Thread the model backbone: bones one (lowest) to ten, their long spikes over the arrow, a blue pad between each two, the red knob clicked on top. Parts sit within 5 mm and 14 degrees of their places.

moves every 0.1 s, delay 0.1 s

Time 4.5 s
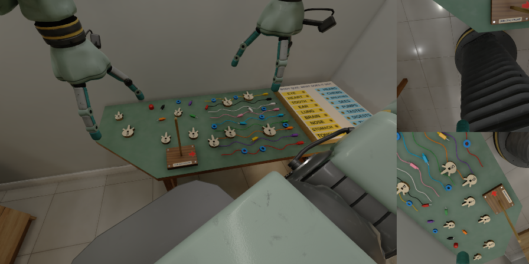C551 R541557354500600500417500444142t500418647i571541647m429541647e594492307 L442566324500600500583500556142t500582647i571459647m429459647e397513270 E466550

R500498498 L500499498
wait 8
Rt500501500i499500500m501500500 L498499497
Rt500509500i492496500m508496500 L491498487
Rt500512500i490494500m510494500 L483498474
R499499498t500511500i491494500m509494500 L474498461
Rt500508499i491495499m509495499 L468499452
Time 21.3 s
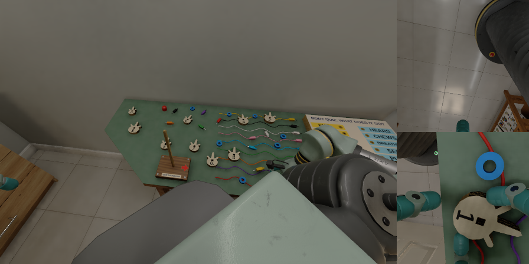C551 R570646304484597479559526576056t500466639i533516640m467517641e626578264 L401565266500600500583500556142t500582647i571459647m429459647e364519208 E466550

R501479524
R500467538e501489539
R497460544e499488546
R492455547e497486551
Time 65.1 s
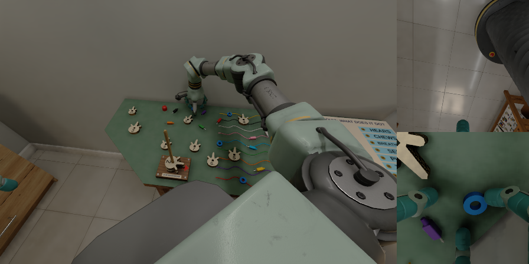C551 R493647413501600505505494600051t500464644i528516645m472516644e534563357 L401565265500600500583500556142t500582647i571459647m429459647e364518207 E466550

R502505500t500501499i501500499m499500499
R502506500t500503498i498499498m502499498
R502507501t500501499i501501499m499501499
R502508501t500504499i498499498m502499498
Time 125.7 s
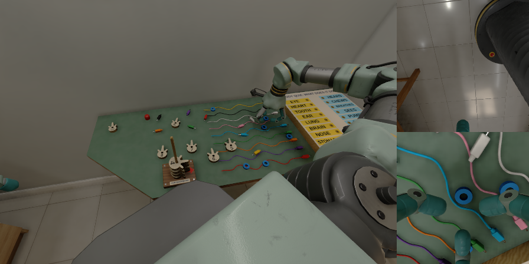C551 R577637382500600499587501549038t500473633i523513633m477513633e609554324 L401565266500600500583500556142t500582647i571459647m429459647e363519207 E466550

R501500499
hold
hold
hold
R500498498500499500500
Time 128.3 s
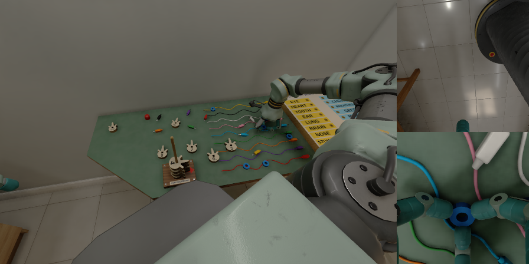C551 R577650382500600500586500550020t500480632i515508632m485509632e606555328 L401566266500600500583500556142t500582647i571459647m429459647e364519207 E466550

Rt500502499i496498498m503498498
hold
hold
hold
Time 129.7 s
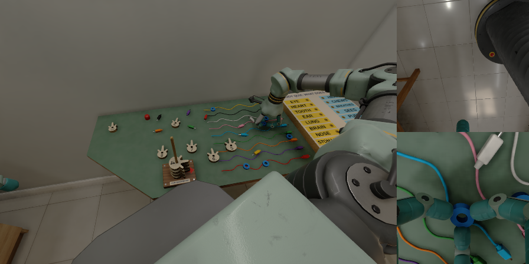C551 R572639381500600500586500550020t500480632i515508632m485508632e608554326 L401565266500600500583500556142t500582647i571459647m429459647e363519207 E466550

R452453493
R448457492
R447460491
R446462488
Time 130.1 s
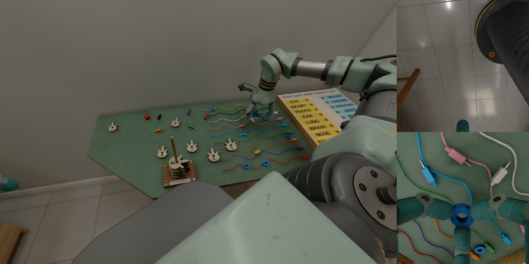C551 R555623379500600500586500551020t500480632i515508632m485508632e603550331 L401566266500600500583500556142t500582647i571459647m429459647e364519207 E466550

R445464486
R444465484
R444467482
R444468479
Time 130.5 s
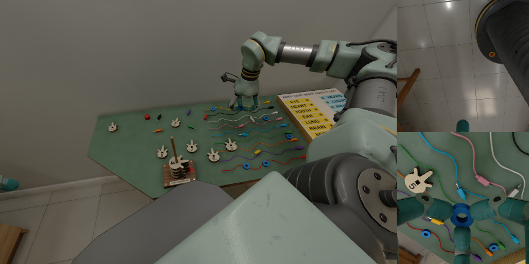C551 R535610375500600500586500550020t500480632i515508632m485508632e594545339 L401566266500600500583500556142t500582647i571459647m429459647e364519207 E466550

R444469477
R445470474499501501500
R447472471
R448473467
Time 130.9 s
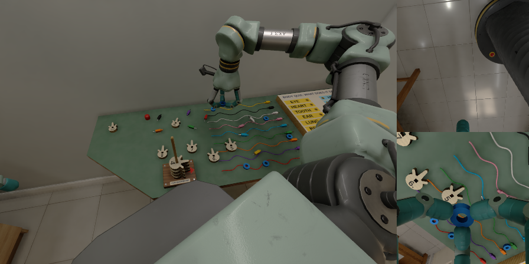C551 R515600367500600500587500550020t500480632i515508632m485508632e581539346 L401566266500600500583500556142t500582647i571459647m429459647e364519207 E466550

R450474464500500500500
R452474461
R455476457
R458477453
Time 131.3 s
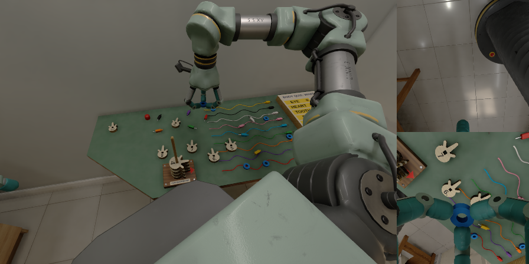C551 R497591354500600500587500550020t500480632i515508632m485508632e565533352 L401566266500600500583500556142t500582647i571459647m429459647e364519207 E466550

R462479449
R468481445
R473483443t500501500i497498498
R480486447e462489501
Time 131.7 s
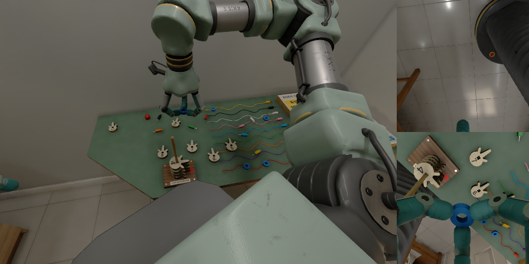C551 R484584335500600500587500550020t500480632i515508632m485508632e549528354 L401566266500600500583500556142t500582647i571459647m429459647e364519207 E466550

R487489455e468490499
R494493472
R498496487
Rt500502499
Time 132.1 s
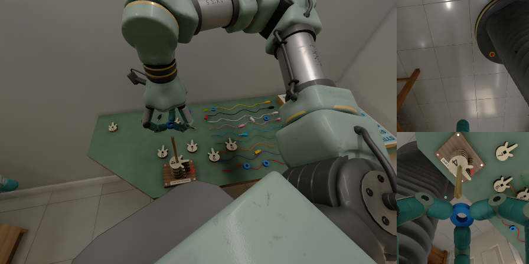C551 R479580321500600501587500550020t500480632i515508632m485508632e541524354 L401565266500600500583500556142t500582647i571459647m429459647e364519207 E466550

hold
hold
R501499499
hold
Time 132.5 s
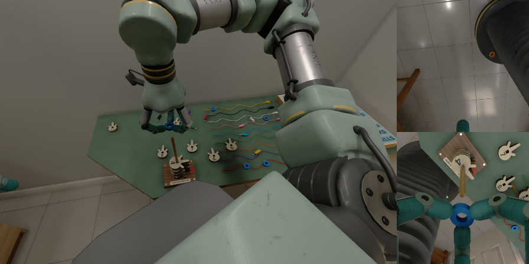C551 R479580321500600500587500550020t500480632i515508632m485508632e541525354 L401565266500600500583500556142t500582647i571459647m429459647e364519207 E466550

R501504499
R501513499
R501519499
R501520499
R501515499
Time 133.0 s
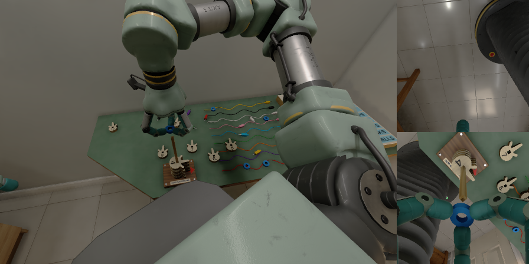C551 R479585321500600500587500550020t500480632i515508632m485508632e540528355 L401565266500600500583500556142t500582647i571459647m429459647e364519207 E466550

R501511499m503498499
R501507499
R501505499
R501504500
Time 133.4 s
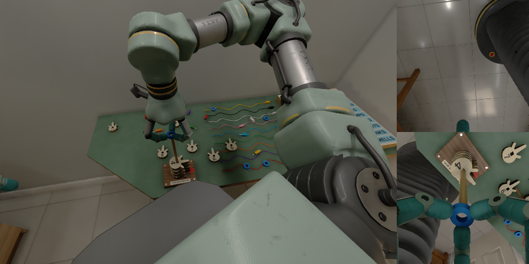C551 R479589321500600500587500550020t500480632i515508632m485508632e540530355 L401565266500600500583500556142t500582647i571459647m429459647e364519207 E466550

R501504500
R501503500
R501503499
R501504499
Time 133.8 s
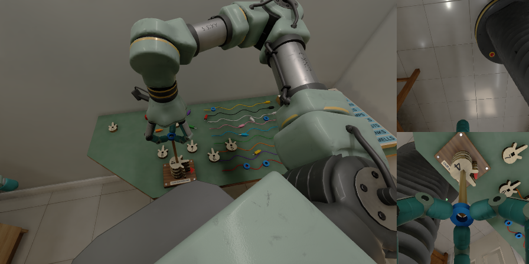C551 R479591321500600500587500550020t500480632i515508632m485507632e540532355 L401565266500600500583500556142t500582647i571459647m429459647e364519207 E466550

R501506499
R501508499501500499500
R501509499502500497500m503499499
R500511499504500492500i497498498
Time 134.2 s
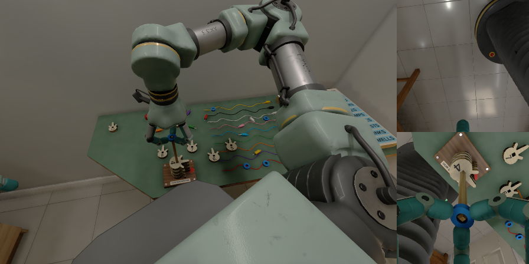C551 R479593321501600501587499550019t500481632i515508631m485507632e538533356 L401565266500600500583500556142t500582647i571459647m429459647e364519207 E466550

R499512498507500486500
R499512498510500483500
R499512498512500481500m503499498
R500513498512500481500
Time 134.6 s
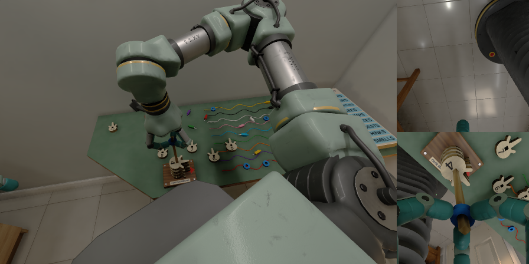C551 R479598321517598509585480549020t500481632i516509632m485508632e524529354 L401565266500600500583500556142t500582647i571459647m429459647e364519207 E466550

R500514498511500481500i496496498
R500514499511500481500
R500514499511499481500
R500518499509499484500m504499498
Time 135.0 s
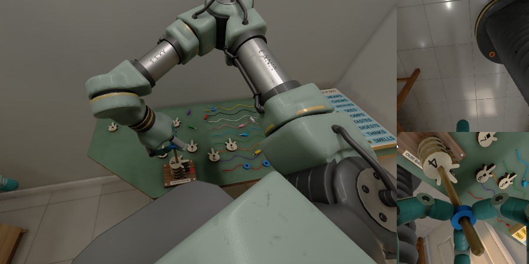C551 R479602321540589522577454544021t500481631i516509632m484508632e506527348 L401565266500600500583500556142t500582647i571459647m429459647e364519207 E466550

R501525499506500491500
R501531499
R501534499i495496496
R501531499500499500500
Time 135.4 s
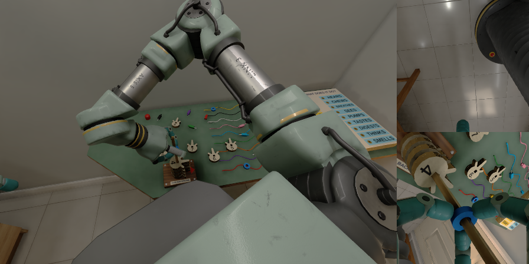C551 R480611322550582528571443540021t500481632i517509633m485509632e498534346 L401566266500600500583500556142t500582647i571459647m429459647e364519207 E466550

R501525499
R500517499t500501500i497498499m502499499
Rt500500499i500500501m501500500
Rt500498500i501501500m499501500
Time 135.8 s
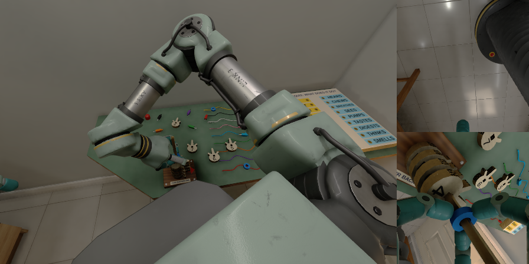C551 R480620322550582529571442541021t500481632i517509633m485509632e497540346 L401566266500600500583500556142t500582647i571459647m429459647e364519207 E466550

Rt500497500i502501500m497501500
Rt500496500i503502499m496502499
Rt500495501i505503500m494503500
hold
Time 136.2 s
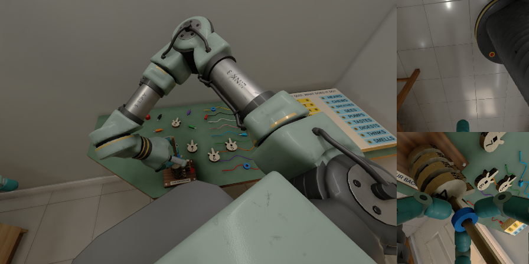C551 R480620322550582529571443541028t500477632i520511633m481511632e497540346 L401566266500600500583500556142t500582647i571459647m429459647e364519207 E466550

Rt500497501i502502500
hold
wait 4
R502499500
R503500500
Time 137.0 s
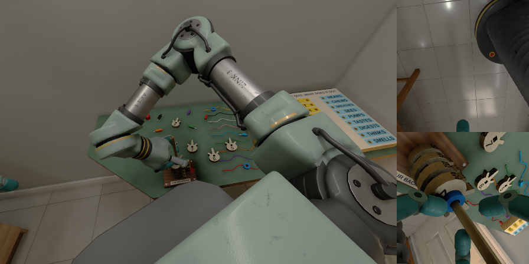C551 R480620322550582529571443541036t500474633i523513633m477513632e497540346 L401566266500600500583500556142t500582647i571459647m429459647e364519207 E466550

hold
hold
hold
R499485499499500500500
R496469497498499501500
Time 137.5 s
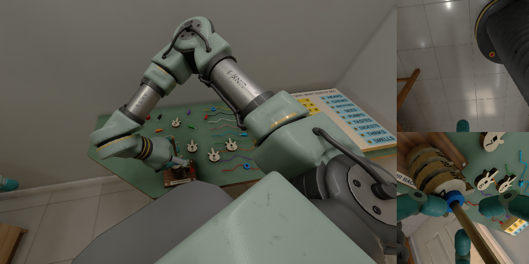C551 R480621322550582529571443541036t500474633i523513633m477513632e497540346 L401566266500600500583500556142t500582647i571459647m429459647e364519207 E466550

R494452497495495502500
R495443497492491502500e518458498
R497438500490488503500e525456498
R500437503489487503500t500497500i503502500m497502500
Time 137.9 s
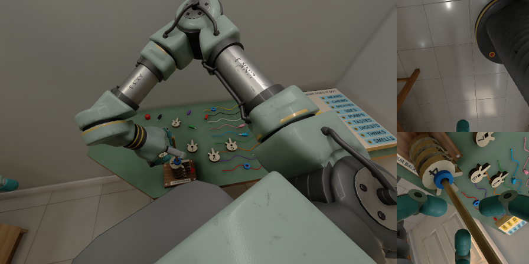C551 R478604321546585526569447550036t500474633i523513633m477513632e503525346 L401565266500600500583500556142t500582647i571459647m429459647e365519207 E466550

R506438508489486503500t500492503i510506507m490506507
R513441514490486503500t500489509i512507510m488507510
R525451523490486504500t500489510
R535464530490486504500t500493506
